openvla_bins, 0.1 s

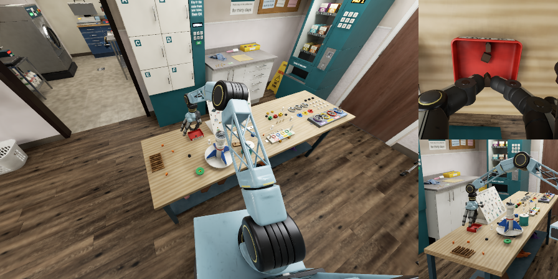R -126 -94 1166, -1 69 73, -90 32 -31, 5, tips 0 -17 175, 30 100 175, 0 12 178, -30 100 175. Base. Camera 877, 0 -68 -74

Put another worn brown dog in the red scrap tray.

130 135 130 128 127 129 0 128 128 128 128 128 128 128 128 128 128 128 128 128 128 128
